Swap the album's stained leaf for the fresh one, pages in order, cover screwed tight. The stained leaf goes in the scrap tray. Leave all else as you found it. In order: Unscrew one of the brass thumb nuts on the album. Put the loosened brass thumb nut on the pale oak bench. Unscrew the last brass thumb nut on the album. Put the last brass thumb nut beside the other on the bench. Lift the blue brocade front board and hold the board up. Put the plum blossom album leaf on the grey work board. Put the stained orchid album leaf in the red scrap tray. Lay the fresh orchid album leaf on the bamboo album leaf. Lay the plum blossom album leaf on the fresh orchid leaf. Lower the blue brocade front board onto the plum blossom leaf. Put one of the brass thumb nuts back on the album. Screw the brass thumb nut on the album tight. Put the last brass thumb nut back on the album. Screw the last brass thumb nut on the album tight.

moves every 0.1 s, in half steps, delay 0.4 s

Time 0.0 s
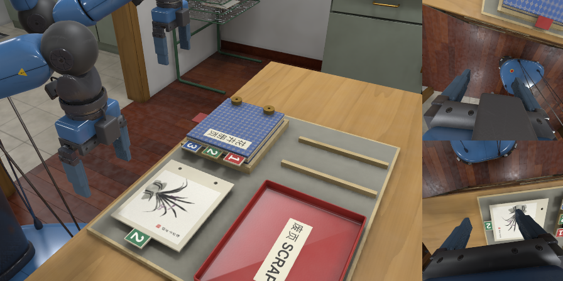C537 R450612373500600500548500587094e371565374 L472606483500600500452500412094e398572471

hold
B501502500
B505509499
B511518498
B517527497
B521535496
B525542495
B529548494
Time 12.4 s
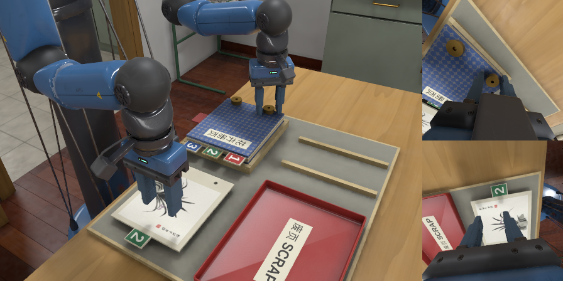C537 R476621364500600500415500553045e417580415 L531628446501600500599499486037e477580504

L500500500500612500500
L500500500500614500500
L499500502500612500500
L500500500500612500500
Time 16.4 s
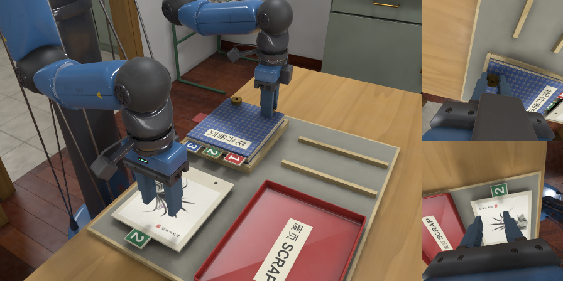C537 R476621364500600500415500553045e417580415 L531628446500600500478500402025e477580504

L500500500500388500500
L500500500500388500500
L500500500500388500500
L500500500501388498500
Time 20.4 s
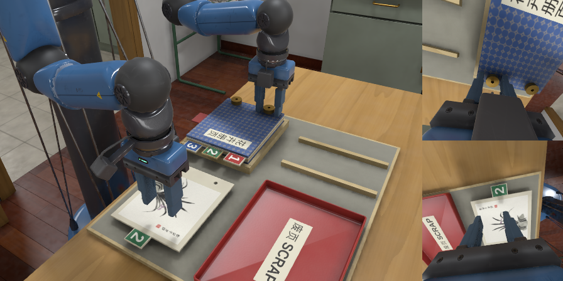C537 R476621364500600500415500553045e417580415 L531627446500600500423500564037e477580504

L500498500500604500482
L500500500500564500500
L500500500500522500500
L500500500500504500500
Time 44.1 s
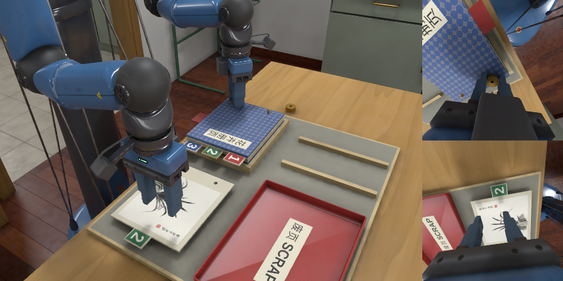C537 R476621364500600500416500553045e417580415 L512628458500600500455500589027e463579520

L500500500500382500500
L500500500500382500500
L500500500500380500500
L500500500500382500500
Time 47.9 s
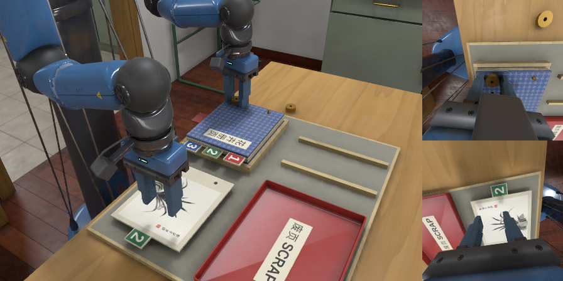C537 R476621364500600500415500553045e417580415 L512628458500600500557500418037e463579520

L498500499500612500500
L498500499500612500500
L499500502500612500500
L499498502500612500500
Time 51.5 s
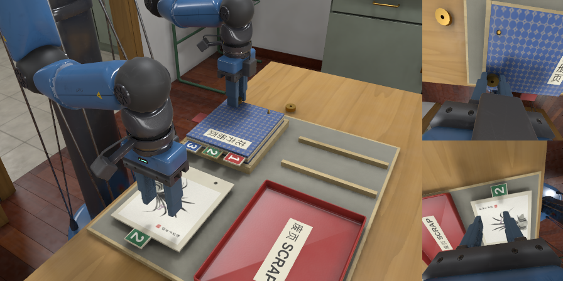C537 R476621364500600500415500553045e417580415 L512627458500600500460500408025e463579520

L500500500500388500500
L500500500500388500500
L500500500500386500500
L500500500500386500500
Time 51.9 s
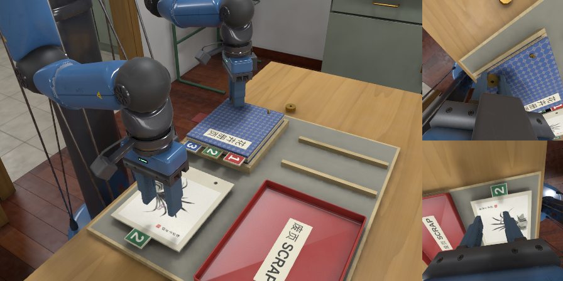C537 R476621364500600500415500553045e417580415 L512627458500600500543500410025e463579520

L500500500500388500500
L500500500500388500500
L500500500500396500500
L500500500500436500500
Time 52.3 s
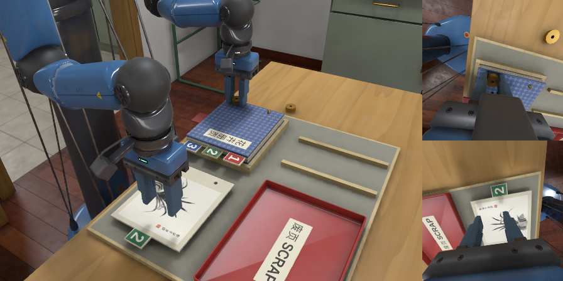C537 R476621364500600500415500553045e417580415 L512627458500600500596500473025e463579520

L500500500500476500500
hold
hold
L500500500500500500512
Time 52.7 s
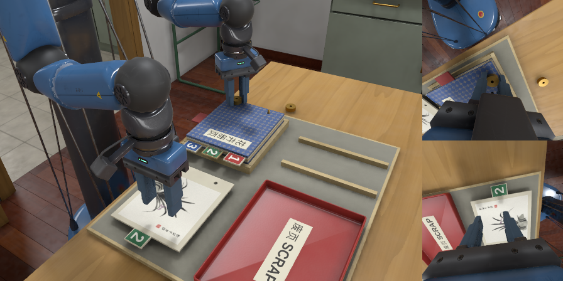C537 R476621364500600500415500553045e417580415 L512627458500600500591500541025e463579520

hold
hold
hold
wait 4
L500500500500508500500
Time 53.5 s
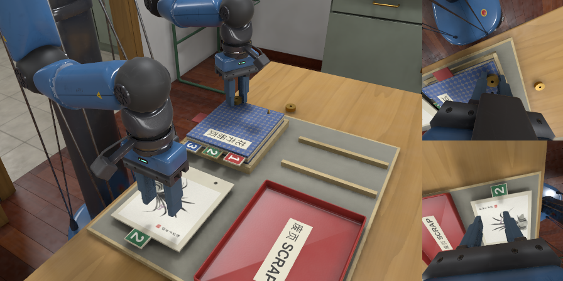C537 R476621364500600500415500553045e417580415 L512627458500600500590500543026e463579520

L500500500500548500500
L500500500500590500500
L500498500500608500500
L500498500500610500500
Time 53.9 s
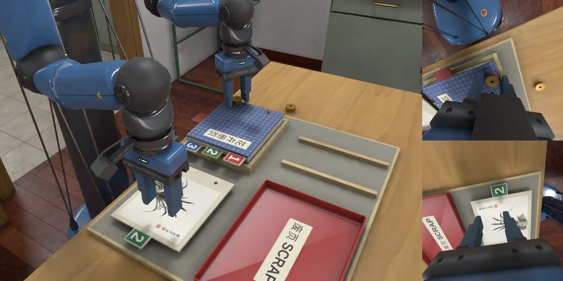C537 R476621364500600500415500553045e417580415 L512627458500600500591500541037e463579520

L500500500500612500500
L500500500500612500500
L500500500500612500500
L500500500500612500500
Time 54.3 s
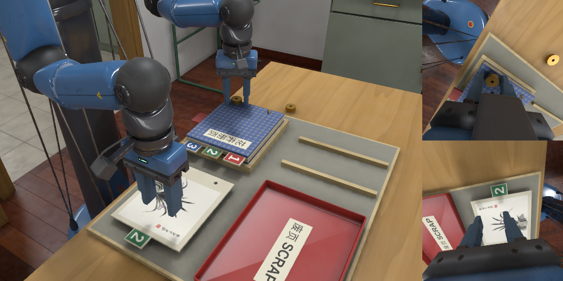C537 R476621364500600500415500553045e417580415 L512627458500600500595500468037e463579520

L500500500500612500500
L500498500500612500500
L499498502500612500500
L499500502500610500500
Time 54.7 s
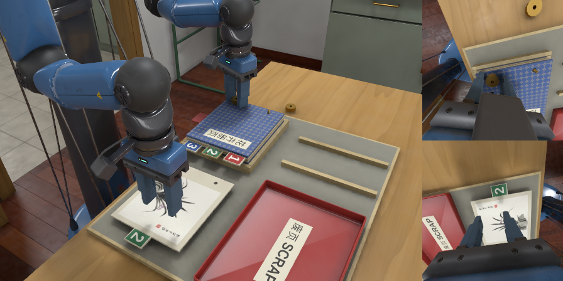C537 R476621364500600500415500553045e417580415 L512628458500600500539500408037e463579520

L500500500500610500500
L498500499500612500500
L498500499500612500500
L500500500500612500500
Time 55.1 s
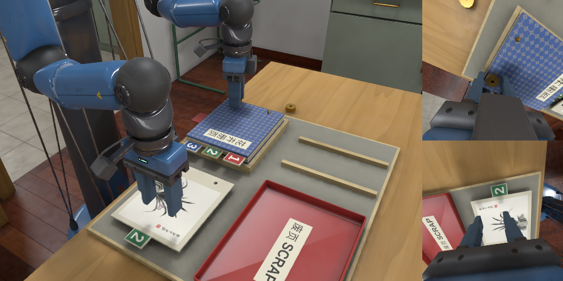C537 R476621364500600500415500553045e417580415 L512627458500600500457500410037e463579520

L500500500500612500500
L500500500500612500500
L500500500501612498500
L500498500501612498500
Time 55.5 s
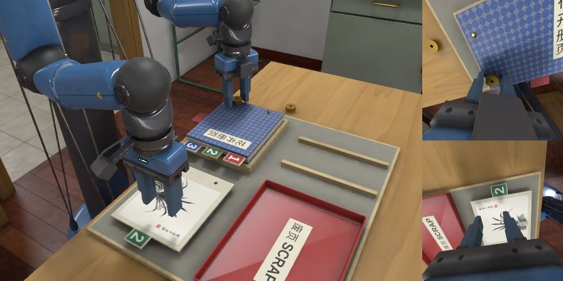C537 R476621364500600500415500553045e417580415 L512627458500600500404500473037e463579520

L500498500500612500500
L500500500500610500500
L500500500500610500500
L500500500502612501500
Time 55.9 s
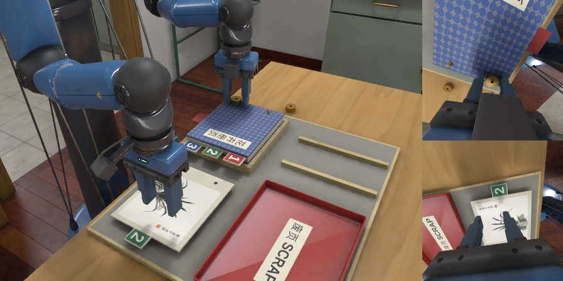C537 R476621364500600500415500553045e417580415 L512627458500600500416500554037e463579520

L500500500500612500500
L500500500500604500482
L499498502500566500500
L500498500
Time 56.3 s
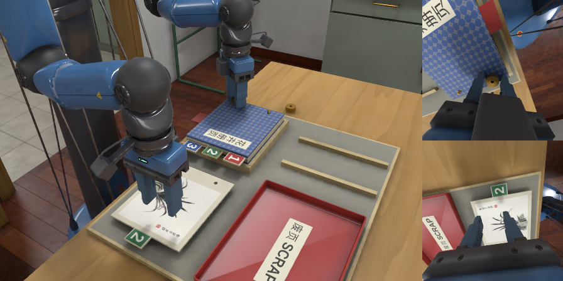C537 R476621364500600500415500553045e417580415 L512627458500600500484500599037e463579520

L500500500
hold
hold
L500500500500492500500
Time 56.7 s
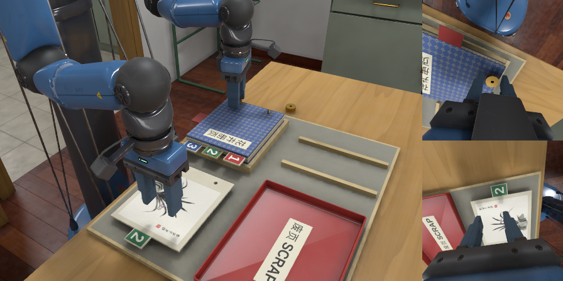C537 R476621364500600500415500553045e417580415 L512627458500600500534500594037e463579520

L500500500500454500493
L500500500500412500504
L500500500500392500500
L500500500500388500500
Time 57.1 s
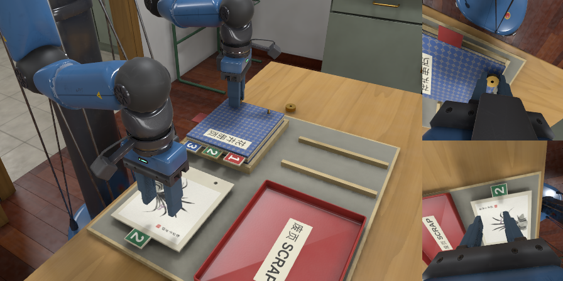C537 R476621364500600500415500553045e417580415 L512627458500600500532500595025e463579520

L500500500500388500500
L500500500500388500500
L500500500500388500500
L500500500501388498500
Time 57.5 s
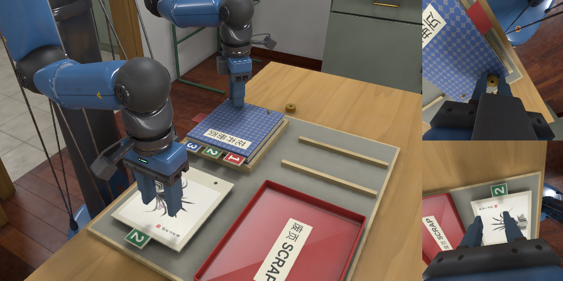C537 R476621364500600500415500553045e417580415 L512627458500600500459500591025e463579520

L500500500501388498500
L500500500500388500500
L499500502500388500500
L499500502500388500500
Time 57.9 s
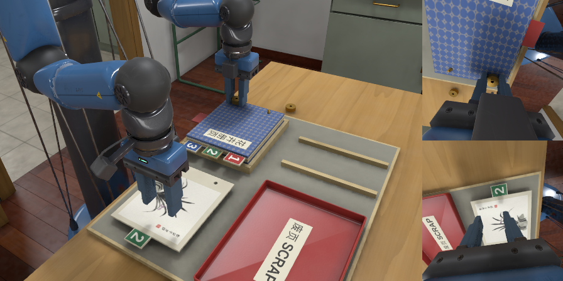C537 R476621364500600500415500553045e417580415 L512627458500600500405500530025e463579520

L500500500500388500500
L500500500500388500500
L500500500500388500500
L500500500501388498500
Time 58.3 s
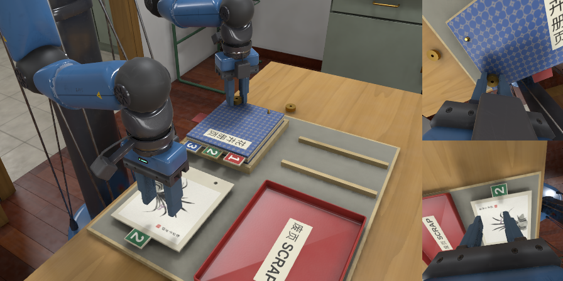C537 R476621364500600500416500553045e417580415 L512627458500600500414500448025e463579520

L500500500501388498500
L500500500500388500500
L500500500500388500500
L500500500500390500500
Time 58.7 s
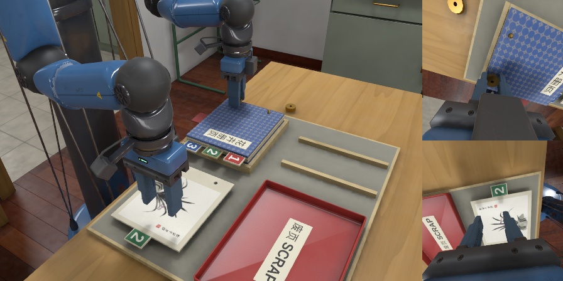C537 R476621364500600500415500553045e417580415 L512627458500600500482500402025e463579520

L500500500500388500500
L500500500500388500500
L500500500500388500500
L500500500501388498500
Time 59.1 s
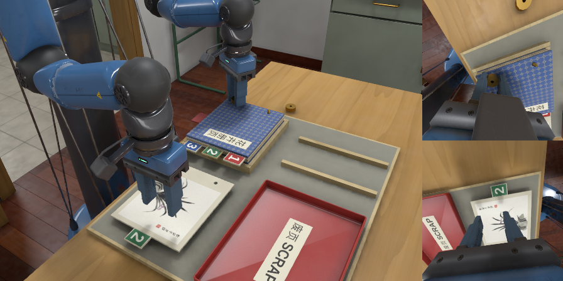C537 R476621364500600500415500553045e417580415 L512627458500600500561500421025e463579520

L500500500501388498500
L500500500500396500500
L500500500500436500500
L500500500500478500500
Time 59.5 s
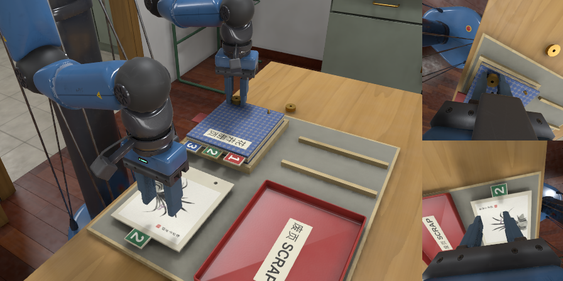C537 R476621364500600500415500553045e417580415 L512627458500600500600500494025e463579520

hold
hold
L500500500500500500512
hold
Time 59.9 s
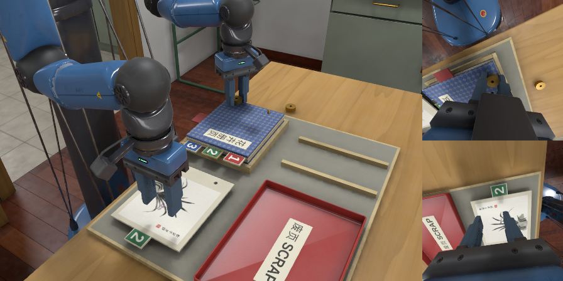C537 R476621364500600500415500553045e417580415 L512627458500600500591500542025e463579520

hold
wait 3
L500500500500508500500
L500500500500546500500
L500498500500588500500
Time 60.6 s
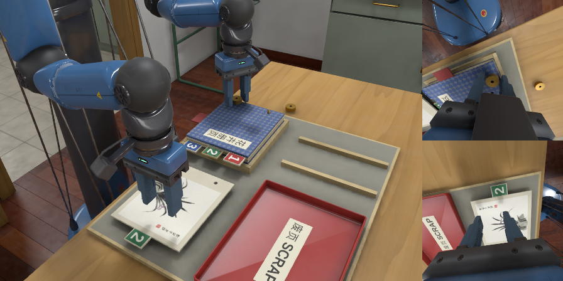C537 R476621364500600500415500553045e417580415 L512627458500600500591500542037e463579520

L500498500500608500500
L500500500500612500500
L500500500500612500500
L500500500500612500500
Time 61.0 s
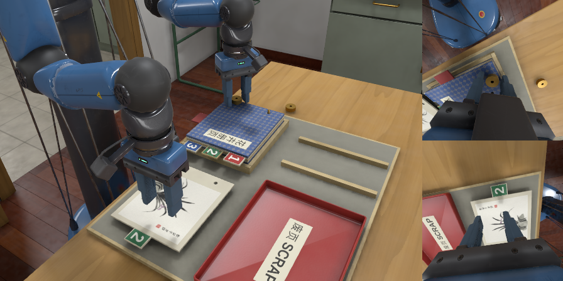C537 R476621364500600500415500553045e417580415 L512627458500600500598500520037e463579520

L500500500500612500500
L499500502500612500500
L499500502500610500500
L500500500500610500500
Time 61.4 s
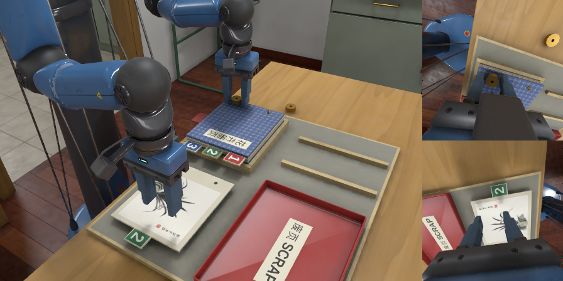C537 R476621364500600500415500553045e417580415 L512627458500600500580500440037e463579520

L500500500500612500500
L500498500502612501500
L500498500502612501500
L500500500500612500500
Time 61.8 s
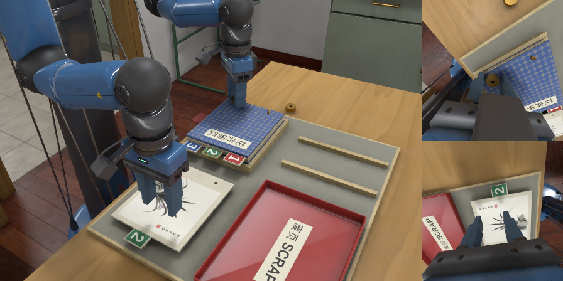C537 R476621364500600500415500553045e417580415 L512627458500600500508500400037e463579520

L500500500500612500500
L500500500500612500500
L500500500500612500500
L500500500500610500500
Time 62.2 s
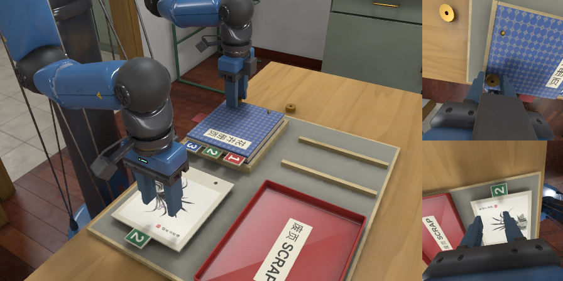C537 R476621364500600500415500553045e417580415 L512627458500600500431500428037e463579520

L498500499500610500500
L498498499500612500500
L500498500502612501500
L500500500500612500500
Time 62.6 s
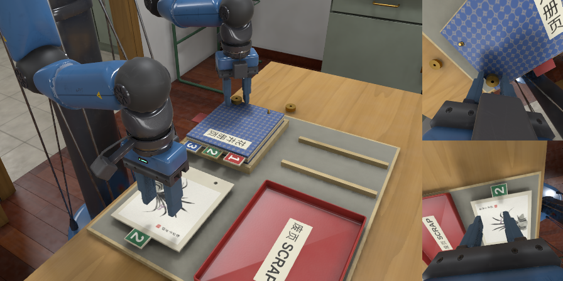C537 R476621364500600500415500553045e417580415 L512627458500600500400500504037e463579520

L500500500500612500500
L500500500500612500500
L500500500500612500500
L500500500500604500482
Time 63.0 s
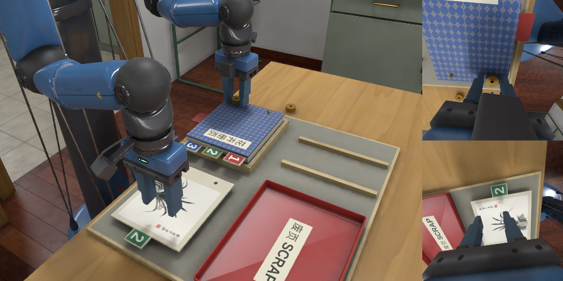C537 R476621364500600500415500553045e417580415 L512627458500600500437500577037e463579520

L500498500500564500500
L500498500500522500500
hold
hold
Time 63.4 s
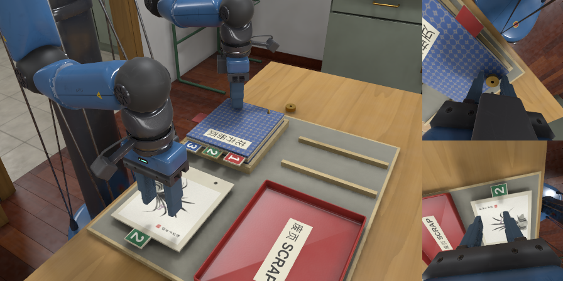C537 R476621364500600500415500553045e417580415 L512627458500600500516500599037e463579520

hold
L500500500500492500500
L500500500500454500493
L500500500500412500504
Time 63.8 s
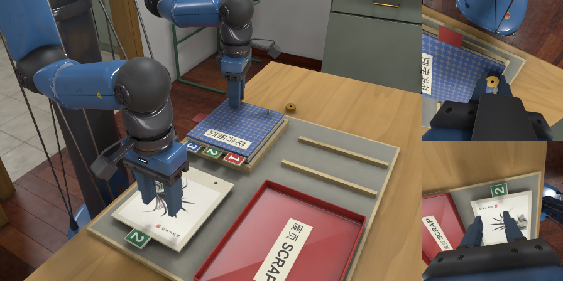C537 R476621364500600500415500553045e417580415 L512627458500600500534500594025e463579520

L500500500500392500500
L500500500500388500500
L500500500500388500500
L500500500500388500500
